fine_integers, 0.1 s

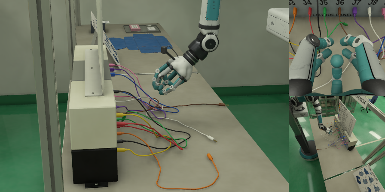R 481 -301 159, 69 0 -72, -58 -59 -56, 28, tips 0 -24 147, 23 -8 147, 12 16 146, 13 -17 93, -20 -6 147. Base. Camera 728 1259 716, -11 -93 -35, -99 12 0
48122,-30131,15893,-23499,11897,-9484,2816,0,-2443,14689,2328,-754,14717,1210,1646,14636,1276,-1715,9335,-1968,-615,14682,0,0,0

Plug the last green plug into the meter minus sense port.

49516,-30472,15402,-23478,11892,-9499,2781,0,-2447,14688,2337,-752,14713,1191,1662,14570,1250,-1734,9368,-1950,-617,14626,-1,3,1
